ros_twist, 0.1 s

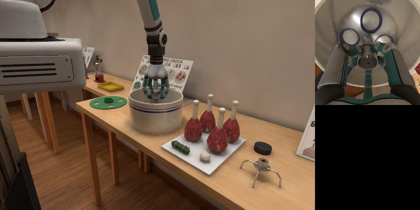R 460 317 998, 0 0 -100, 21 -98 0, 40, tips 0 -27 146, 26 -10 146, 19 21 146, -14 25 146, -27 -7 146. Base. Camera 170 -446 1269, 34 87 -36, 93 -36 2

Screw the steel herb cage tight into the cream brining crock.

twist: {linear: {x: 0.000, y: 0.000, z: 0.000}, angular: {x: 0.00, y: 0.00, z: 0.00}}
gripper: {position: 0.028}
thumb: {thumb_x: 0.000, thumb_y: -0.031, thumb_z: 0.010}
index: {index_x: 0.041, index_y: -0.021, index_z: 0.011}
middle: {middle_x: 0.032, middle_y: 0.030, middle_z: 0.011}
ring: {ring_x: -0.018, ring_y: 0.042, ring_z: 0.011}
little: {little_x: -0.041, little_y: -0.009, little_z: 0.010}
cmd_vel: {linear: {x: 0.000, y: 0.000}, angular: {z: 0.00}}
